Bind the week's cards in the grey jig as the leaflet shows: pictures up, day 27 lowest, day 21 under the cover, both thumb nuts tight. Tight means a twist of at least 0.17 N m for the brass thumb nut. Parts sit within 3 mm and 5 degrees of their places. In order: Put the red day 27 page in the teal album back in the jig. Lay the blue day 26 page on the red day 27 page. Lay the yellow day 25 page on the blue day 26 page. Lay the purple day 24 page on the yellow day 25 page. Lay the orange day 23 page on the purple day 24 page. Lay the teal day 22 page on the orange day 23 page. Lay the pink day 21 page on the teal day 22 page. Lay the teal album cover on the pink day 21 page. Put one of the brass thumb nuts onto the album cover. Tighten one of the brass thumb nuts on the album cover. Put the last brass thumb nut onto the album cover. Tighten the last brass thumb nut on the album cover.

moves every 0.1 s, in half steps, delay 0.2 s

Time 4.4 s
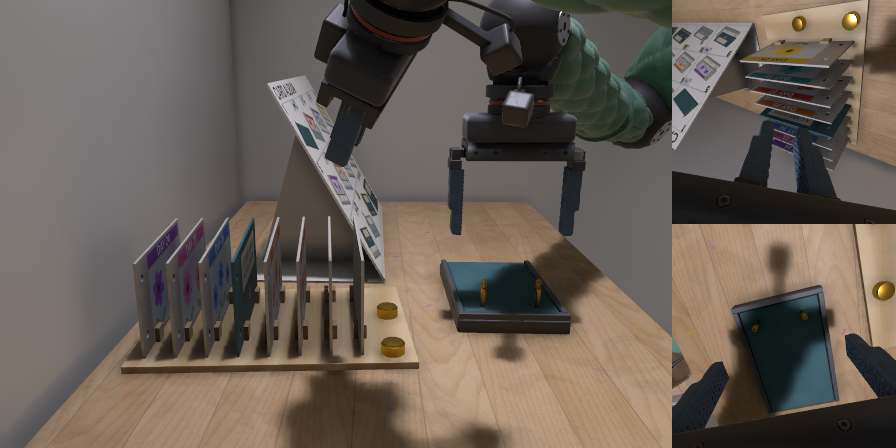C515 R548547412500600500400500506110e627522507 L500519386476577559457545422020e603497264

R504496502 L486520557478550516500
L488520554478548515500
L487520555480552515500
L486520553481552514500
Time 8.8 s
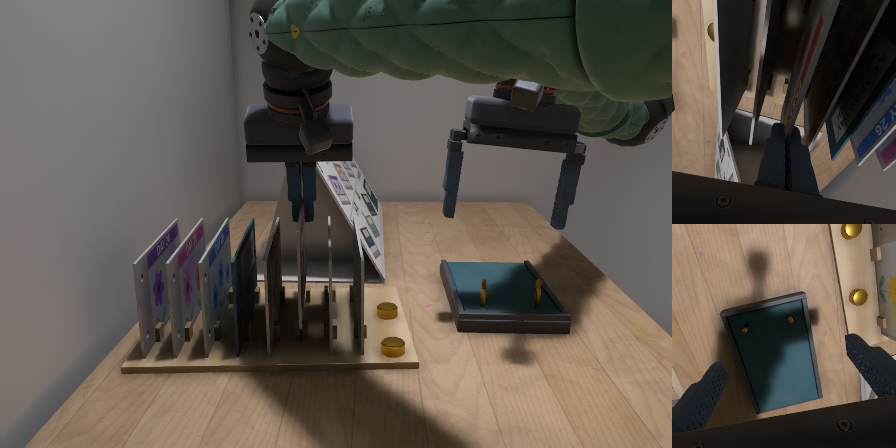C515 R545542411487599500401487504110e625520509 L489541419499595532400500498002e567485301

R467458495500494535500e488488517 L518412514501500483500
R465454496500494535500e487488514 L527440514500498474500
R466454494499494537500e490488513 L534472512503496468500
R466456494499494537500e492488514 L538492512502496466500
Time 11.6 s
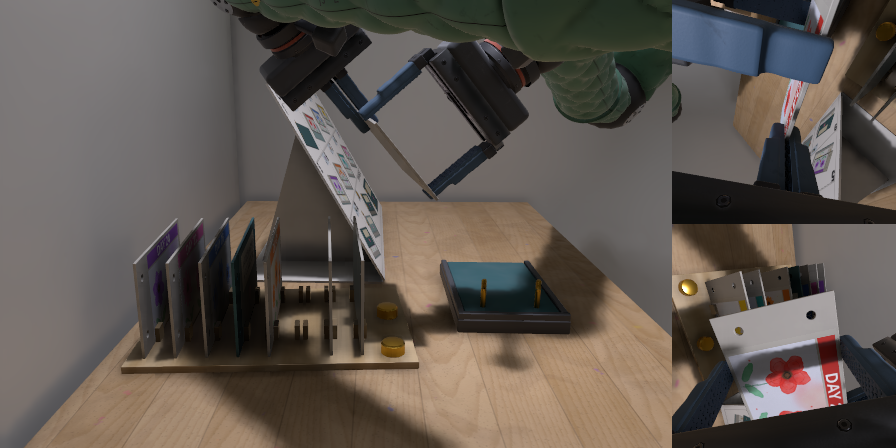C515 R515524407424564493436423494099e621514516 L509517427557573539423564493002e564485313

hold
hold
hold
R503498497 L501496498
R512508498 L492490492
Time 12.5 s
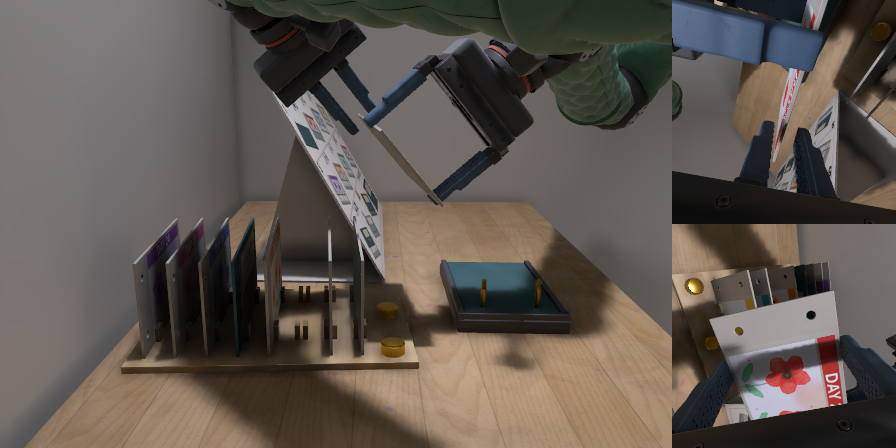C515 R517526407424565493435424493098e622514517 L507516426556573539422563493020e563483312

R542528509501506468500e495502491 L436530486499502532500
R542528509500506465500 L430534485500502535500
R542530509500506465500 L432534486501502538500
R544528510500506465500 L432532486501502538500
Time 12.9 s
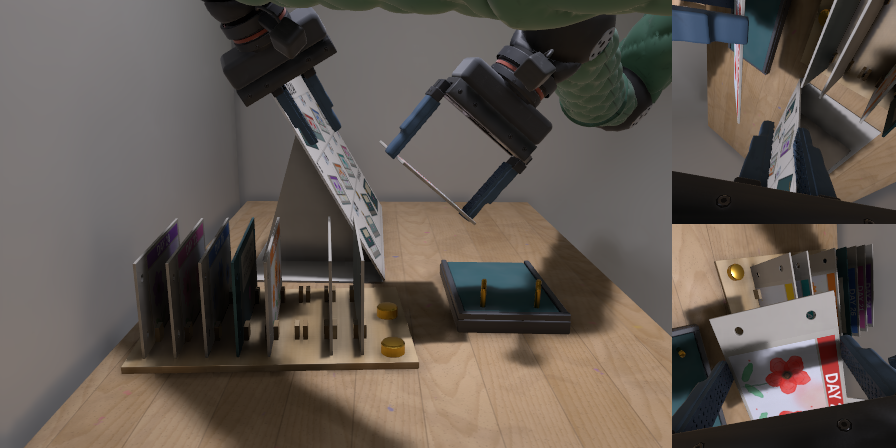C515 R525533410438578496422438496098e624515517 L494520423542583537412547495020e560479312

R544526510502506466500 L432532486499502537500
R544528510501506468500e494504489 L436530487498502534500
R544528510501506468500 L442528488500502530500
R541526511501504468500 L452528490501502527500
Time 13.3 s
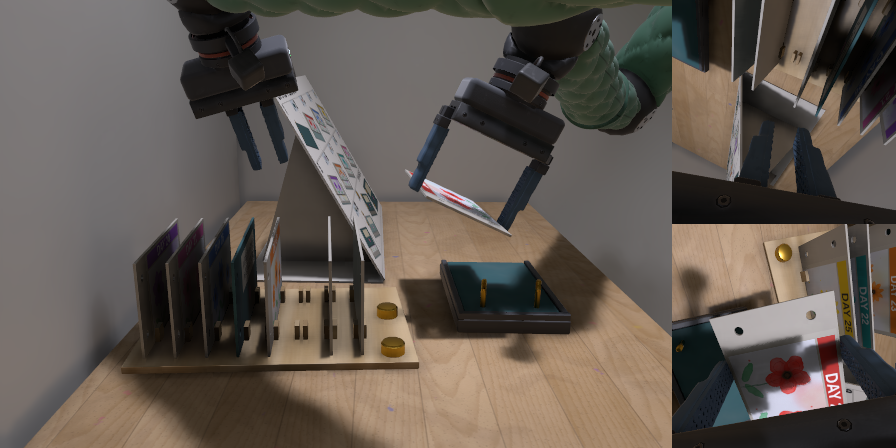C515 R534540412460592498408460499098e625517515 L478528420519591537403522497020e559478311

R542524509500504465500 L462530492501500522500
R537524510500506470500 L478530495501500513500
R534526508500504474500 L493526497499500506500
R526532505502502481500e500504489 L501514498
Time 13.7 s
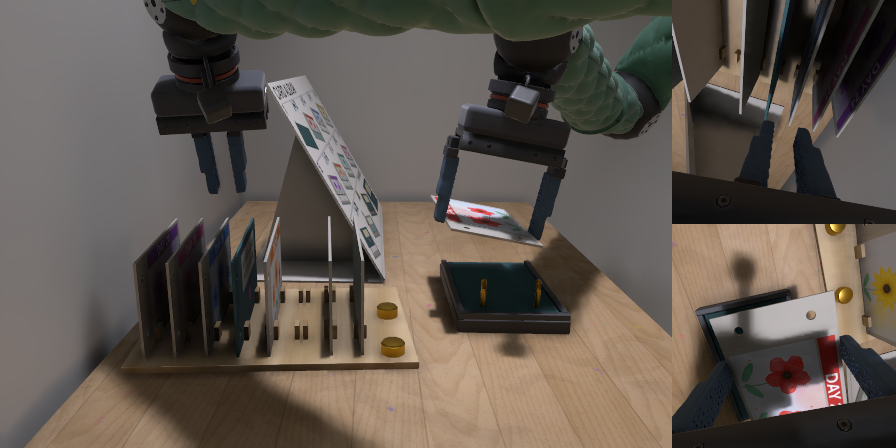C515 R543546414484599499401484503098e626519513 L467535418502593537400503498020e560479312

R516536503500502489500e501502494
R508534501501502494500
R504524502
R503512499
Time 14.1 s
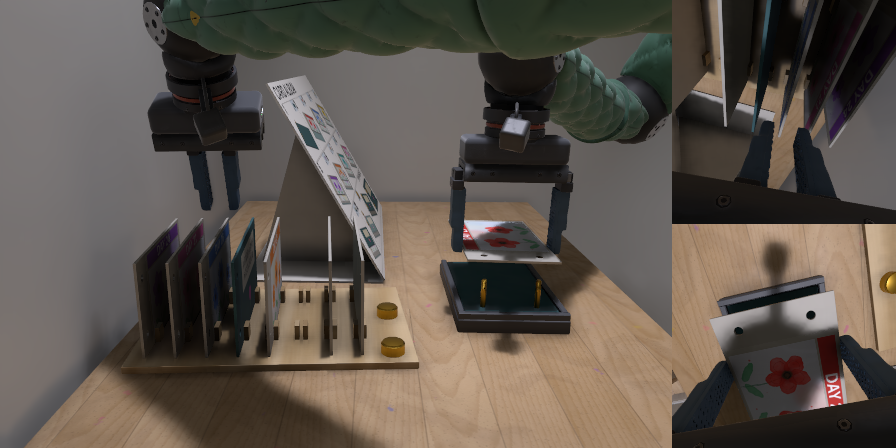C515 R548554416499600500400499505098e628520511 L466539418500593537400500498020e560480312

hold
hold
hold
R504500502 L503512499
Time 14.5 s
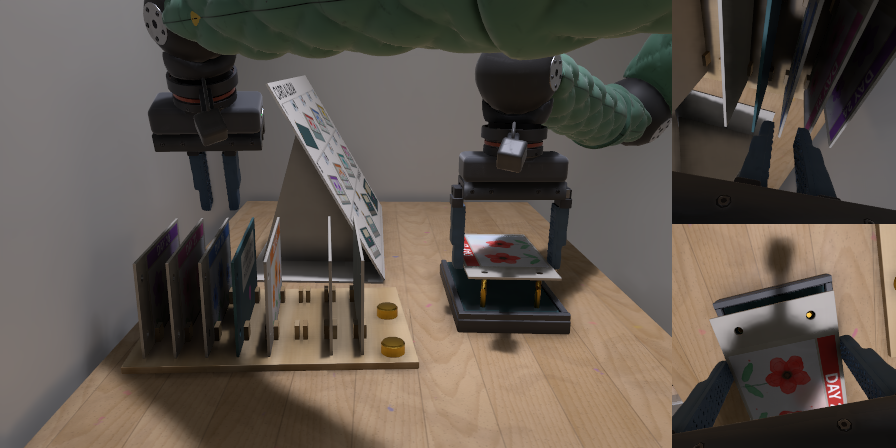C515 R548558416500600500400500506098e629521511 L466539418499593537400500498020e560480312

R503502503498500499500 L503528499
R501504503 L504536500
R502506501 L502534501e498504525
R503512499 L502532501
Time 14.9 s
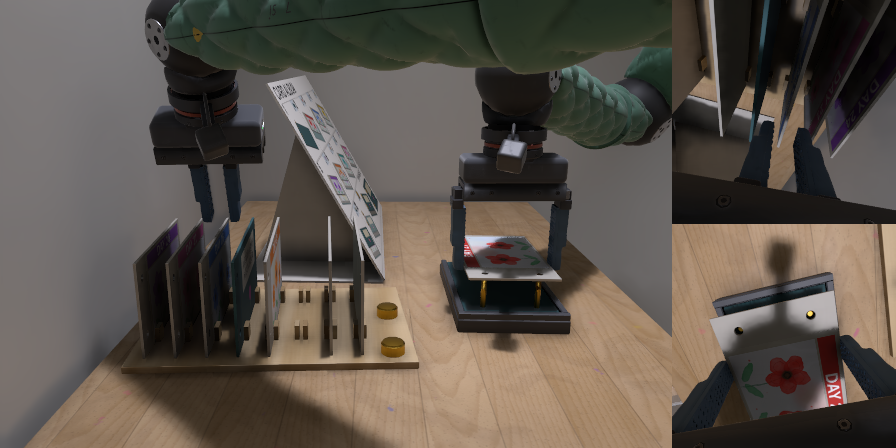C515 R548558416501600499400501506098e630521511 L466544418500593537400500498020e561481313

R503516499 L503524499
R501518498 L504512500
R501518498
R503516499
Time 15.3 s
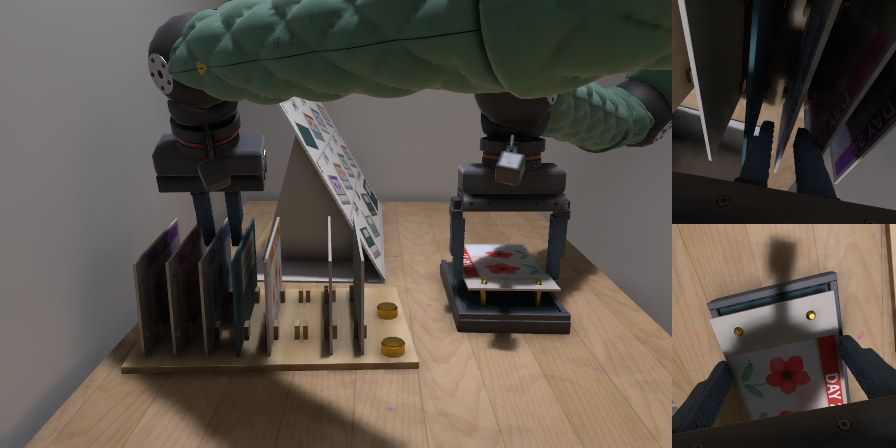C515 R548562416501600499400501506098e631521511 L466550418500593537400500498020e561482315

R503512499
R503506499
hold
R500498500
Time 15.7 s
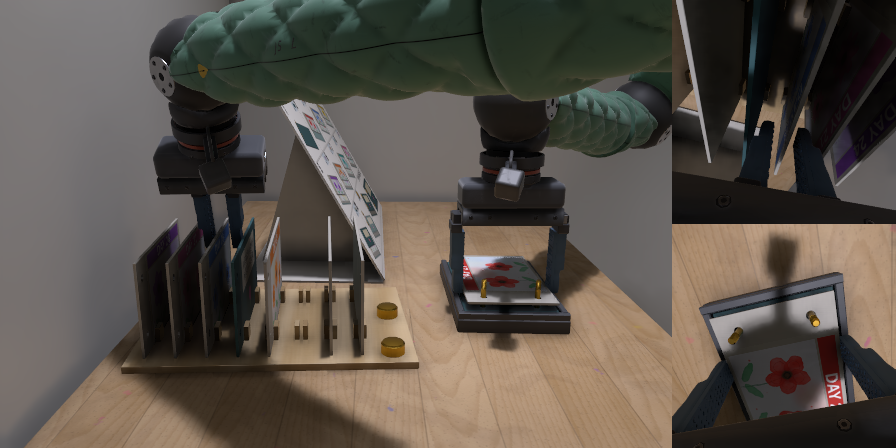C515 R549566416501600499400501506098e632522511 L466551418499593537400500498020e562483315

R500498500500500500511 L501496498500500500480
hold
hold
hold
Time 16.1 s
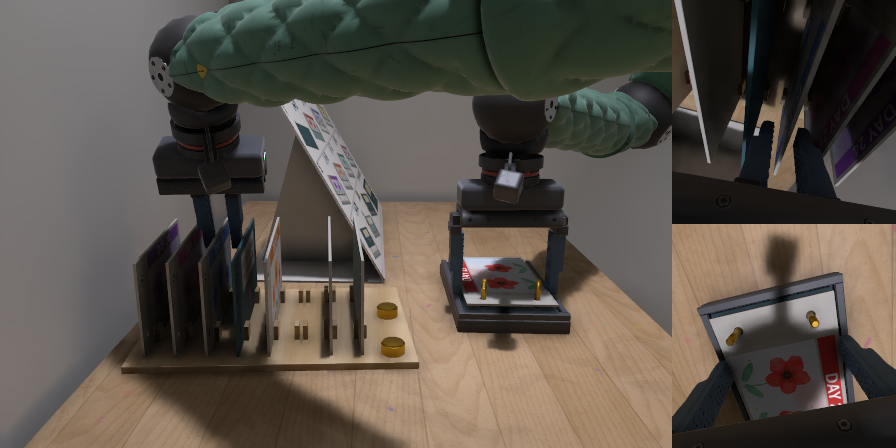C515 R548566416501600499400501506098e632522511 L466551418500593537400500498020e562483315

R503494499 L503494499
R503480499 L503482499
R503462499502500501500e480490500 L503466499
R498442499500500504500e474486504 L502450501
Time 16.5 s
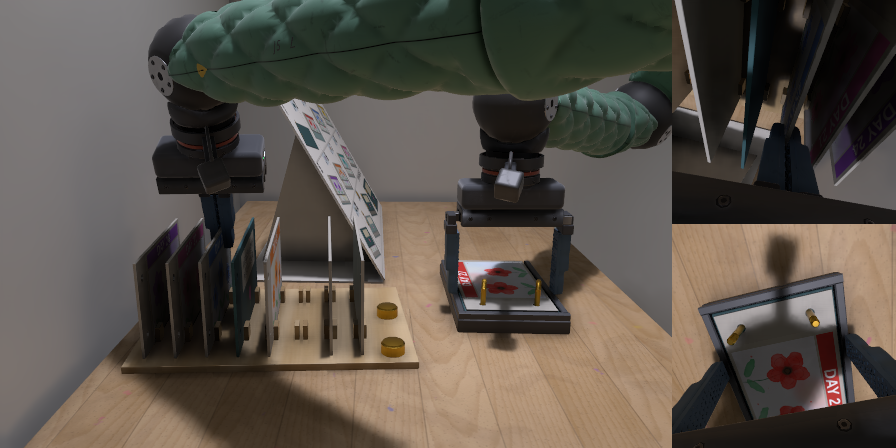C515 R549565416501600499400501506109e632522511 L466550418500593537400500498002e562483315

R491428496500498509500 L503436503
R482428492500496520500 L502418505
R472432490501496529500 L506406507
R468440488501496533500 L518404510501500494500
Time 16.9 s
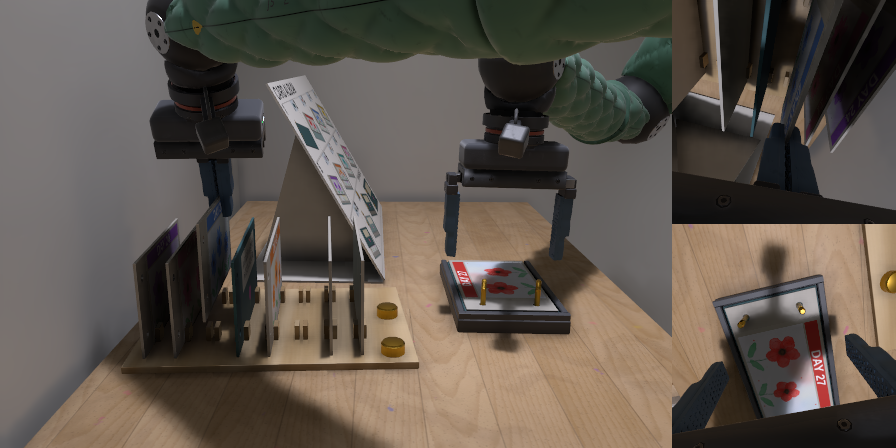C515 R547553416495600499400495505109e629520512 L466539419499593537400500498002e560480313

R467446486500494535500e480484511 L536414513500498485500
R466450488499494537500e481484514 L555442515502498475500
R467450490500494535500e484488511 L571476513504498467500
R468448488500494535500e483490508 L580492513502498464500
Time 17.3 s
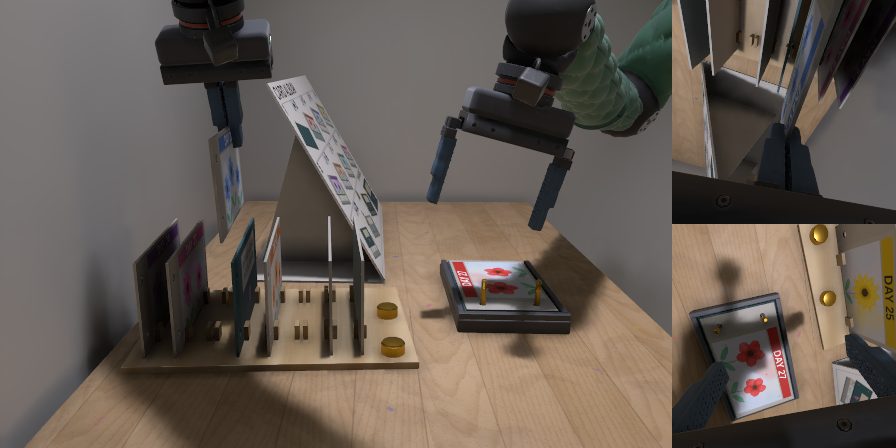C515 R539540413470596499404470501109e626517514 L471520421506593537400507497002e557474310

R466448488500494535500e486488507 L580496511502496464500
R467448486500494535500e487490505 L580496511502496464500
R471448487500496535500e487490505 L576494511502498464500
R472450488500496535500e489492506 L574496510502498466500
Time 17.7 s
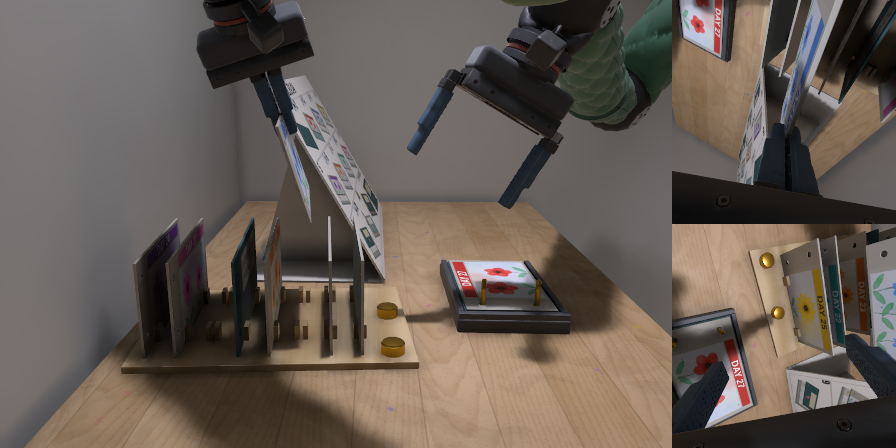C515 R532530411447585497415447497109e623515517 L487519424528588539406533495002e559478310

R472454490500494530500e489492504 L568494510503498468500
R470468489500496524500e489494500 L558496508503498473500
R467482490500498520500e488494497 L548496505501498478500
R468498493499498513500e489498495 L536496502501498483500
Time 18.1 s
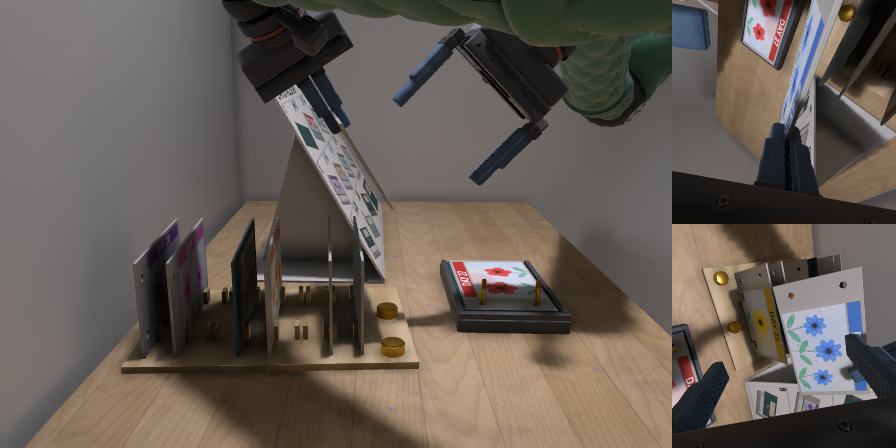C515 R525520409429570495430428494109e622513519 L502518426547578542416554494002e563483311

R476508496499498506500e492500494 L525496502501500487500
R488506497e492500494 L515496500
Re493498497
R503498499
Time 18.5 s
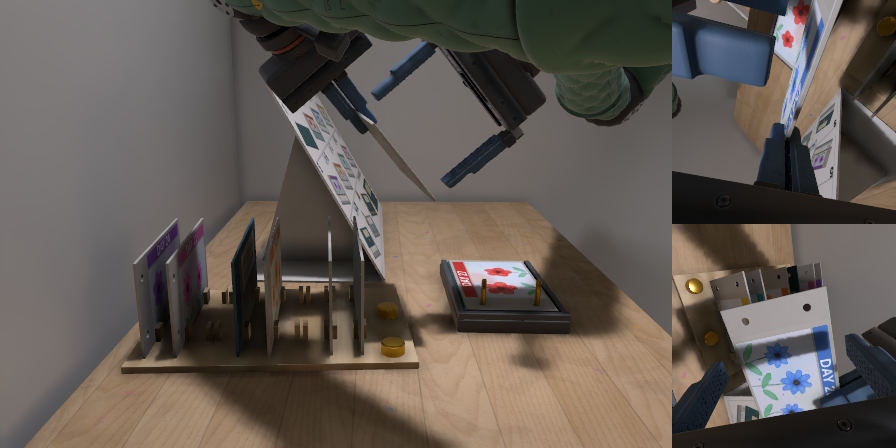C515 R518520407423564494436423494109e621513518 L509518427556571542423564494002e565487312

hold
R501498498
R494504498
R486512496
R484512497500502500500
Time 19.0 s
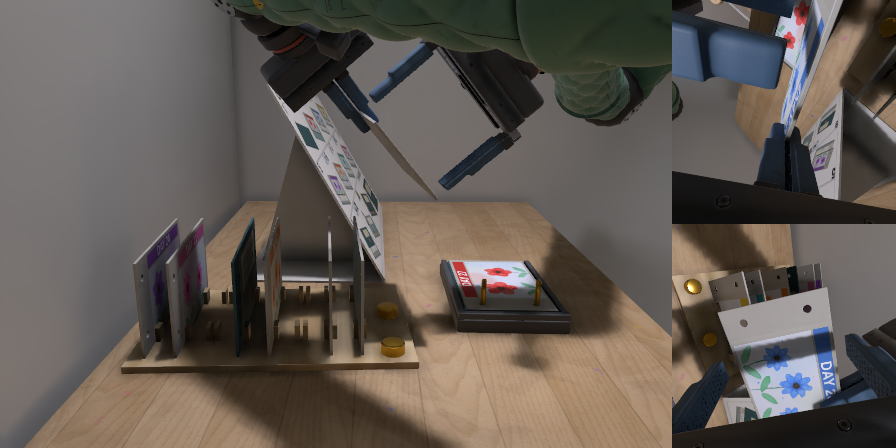C515 R518520407423564493437423494109e620513518 L509517427556572542423564494002e565487312

R486510496
R494504498
hold
R503496499500500500475
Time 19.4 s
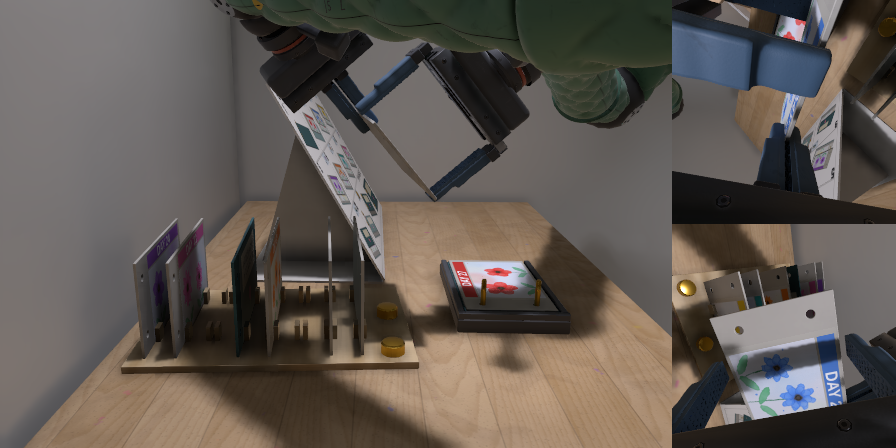C515 R514524407423564494436423494109e620514516 L509517427556572542423564494002e565487312

hold
hold
hold
L503498499500500500518
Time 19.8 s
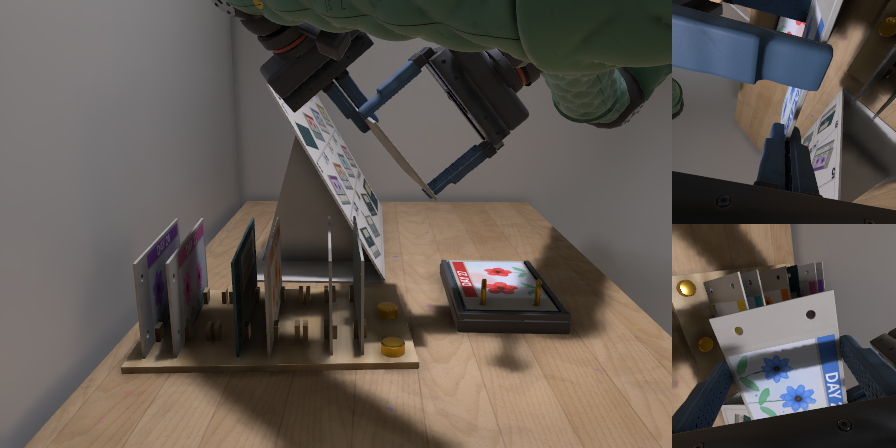C515 R515523407423564494436423494099e620514516 L509517427556572542423563494002e565487312

hold
hold
hold
R504500500 L501494498
R513510501 L494488493
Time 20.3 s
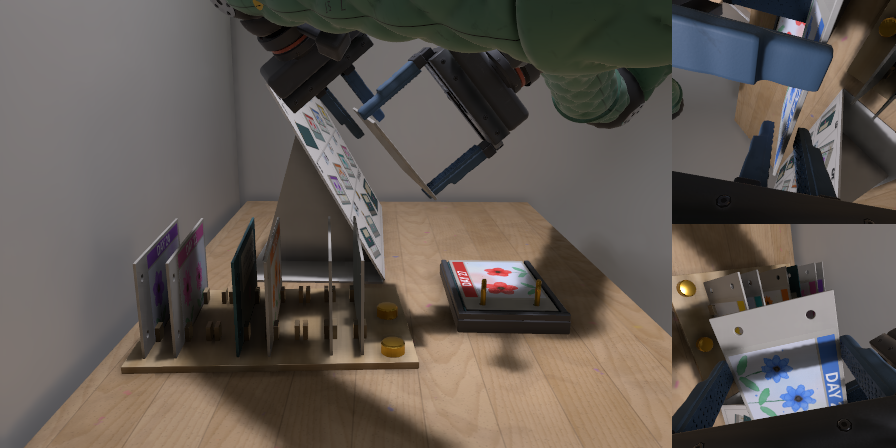C515 R514524407423564494436423494099e620514516 L509518427556572542423564494020e565487312

R523520501502500496500e507500505 L488484486500500504500
R532526503501502487500e503500503 L489494484498500514500
R536530507501502478500e503502499 L493508486497502523500
R540532509499504471500e502504496 L498522488495504526500e496490485
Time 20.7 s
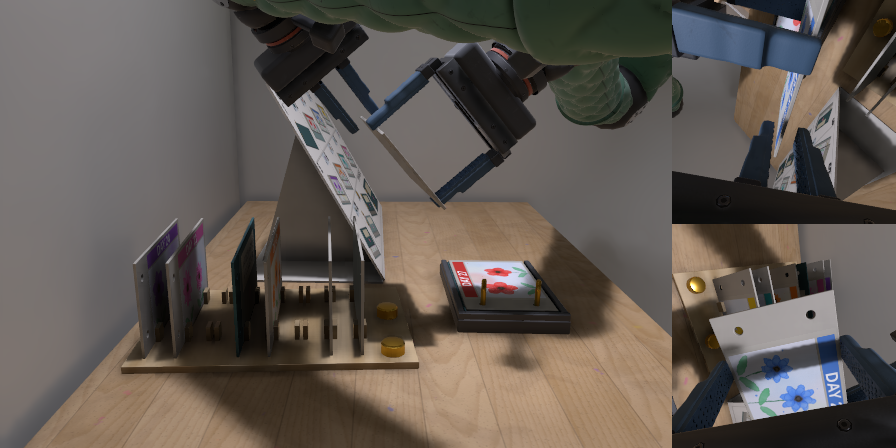C515 R518527407425566495435425494099e621514517 L507516425554573542421561494020e565486311

R542530509501506468500e497502492 L498530488495504533500
R541528511501506468500e496502489 L498532488494504534500
R543528512500506465500e498504490 L500534489494504534500
R544530510500504465500e497506488 L500532489494504534500
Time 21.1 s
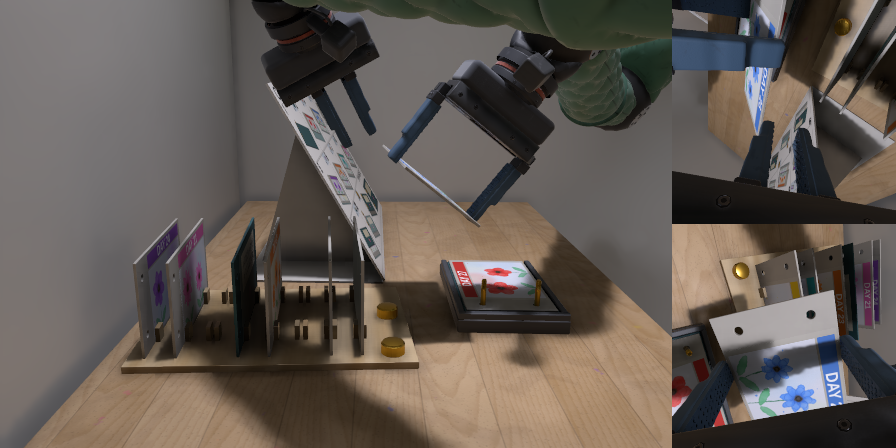C515 R526534410440580497420440497099e623515517 L506521423537585538410543494020e565484305

R542528509502504466500e497506486 L500532489495504533500
R544528510502506466500e497506486 L500528489495504533500
R544526510499506467500 L498526488495504531500
R541526511499506467500 L500526491496504524500
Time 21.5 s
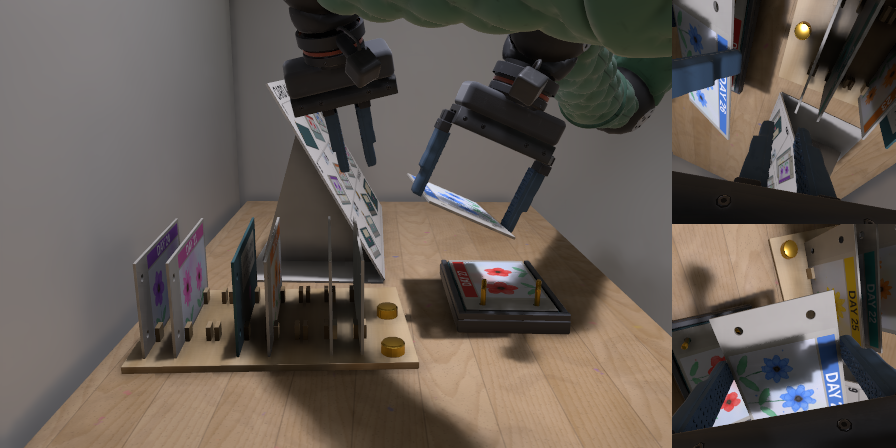C515 R535541412463593499407463500099e624516515 L505529421516593533402518496020e568484299

R541526511501506468500 L501530494497502518500
R537524510502504470500 L502530496497502512500
R534526508500504474500 L503528499
R526532505500502480500e501504492 L503516499501500503500
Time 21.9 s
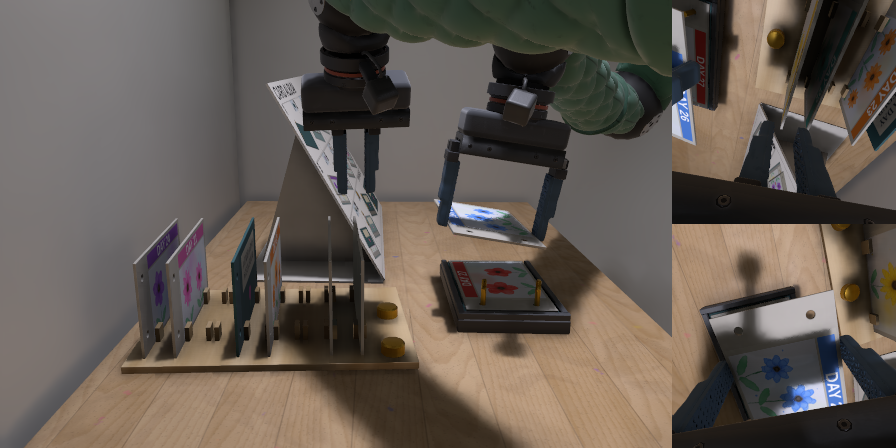C515 R544547415487599500401487504099e626518513 L505536419501595530400502498020e570486295

R515538505500502489500
R508532501501502494500
R504524500 L502496501
R502510501
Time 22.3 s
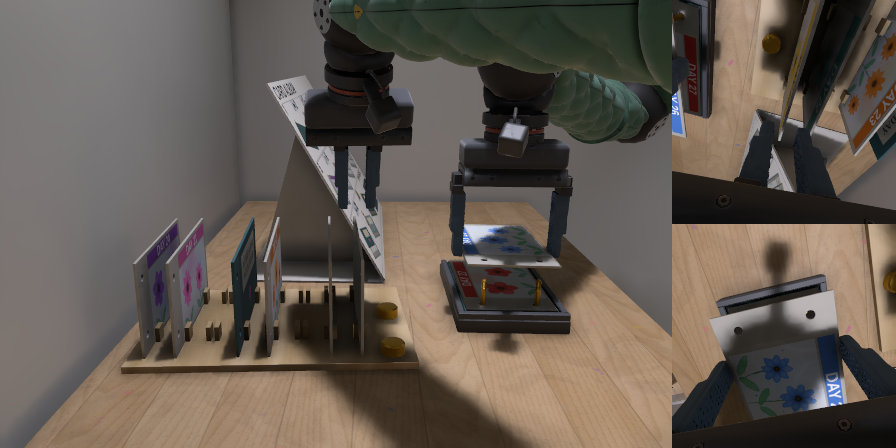C515 R548555416500600500400500506099e628520512 L505539419499595530400500498020e572487295

hold
hold
hold
R504500502 L503512499
R505502504 L501526498
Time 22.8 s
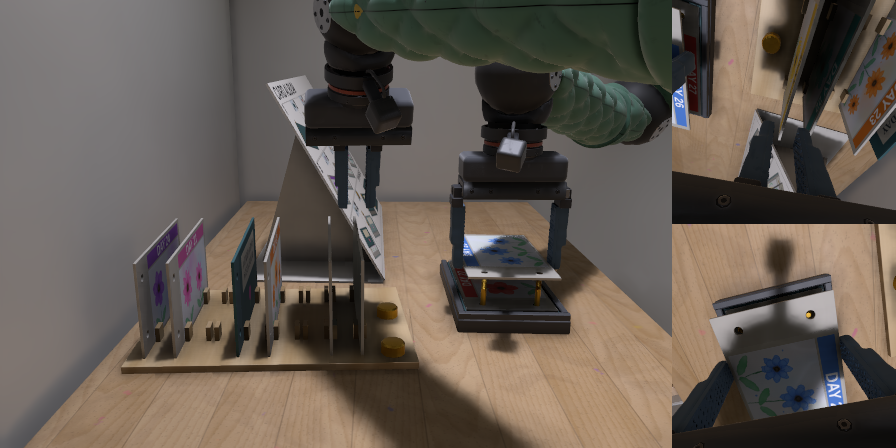C515 R548558416500600500400500506099e629520511 L505539419499595530400500498020e572487295

R503506503 L502534501
R502508501 L502534501
R503512499 L503532499
R503516499 L503526499
